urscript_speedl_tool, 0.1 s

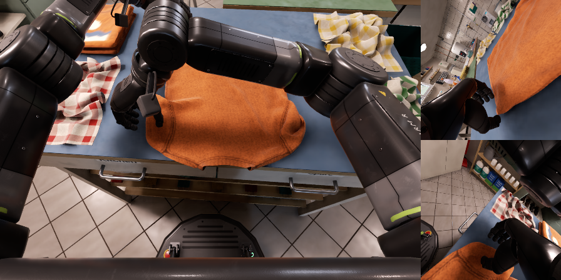R -148 388 249, 10 99 0, -99 10 0, 43, tips 15 18 124, 21 76 125, 3 76 125, -13 76 122, -28 78 109. L -106 398 605, 14 93 34, -99 16 -3, 39, tips 15 -20 124, 21 -74 125, 4 -74 125, -13 -75 122, -28 -76 110. Base. Head 0 56. Camera 1297, 0 88 47, 100 0 0

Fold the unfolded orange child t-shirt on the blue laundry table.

speedl(in_tool([0.011, -0.012, -0.007, 0.00, 0.00, 0.00]), a=5) # right
rq_move(140) # right
set_thumb([0.000, 0.000, 0.000]) # right
set_index([0.000, 0.000, 0.000]) # right
set_middle([0.000, 0.000, 0.000]) # right
set_ring([0.000, 0.000, 0.000]) # right
set_little([0.000, 0.000, 0.000]) # right
speedl(in_tool([0.009, 0.000, -0.003, 0.00, 0.00, 0.00]), a=5) # left
rq_move(150) # left
set_thumb([0.000, 0.000, 0.000]) # left
set_index([0.000, 0.000, 0.000]) # left
set_middle([0.000, 0.000, 0.000]) # left
set_ring([0.000, 0.000, 0.000]) # left
set_little([0.000, 0.000, 0.000]) # left
set_base([0.000, 0.000, 0.00])
set_head([0.00, 0.00])
